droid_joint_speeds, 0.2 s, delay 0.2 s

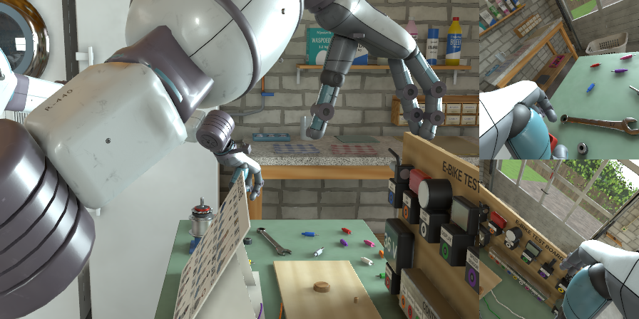R joints 92 61 -44 108 -112 94 -144, 694 -367 474, 0 0 -100, 100 0 0, 119, tips 21 -14 152, 30 130 154, 6 130 155. L joints 78 67 -72 104 40 -80 86, 708 484 122, 0 0 -100, -71 -71 0, 28, tips 24 -24 134, 25 -91 135, 9 -54 92. Torso joints 522. Base. Camera 389 -1052 584, 19 96 -21, 98 -19 1

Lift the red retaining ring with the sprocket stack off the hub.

[0.00, 0.00, 0.00, 0.01, 0.00, 0.00, 0.00, 0.00, 0.000, 0.000, 0.000, 0.000, 0.000, 0.000, 0.000, 0.000, 0.000, 0.01, 0.43, 0.12, 0.41, 0.35, 0.37, -0.64, 0.76, 0.000, 0.000, 0.000, 0.000, 0.000, 0.000, 0.000, 0.000, 0.000, 0.000, 0.000, 0.000, 0.00]
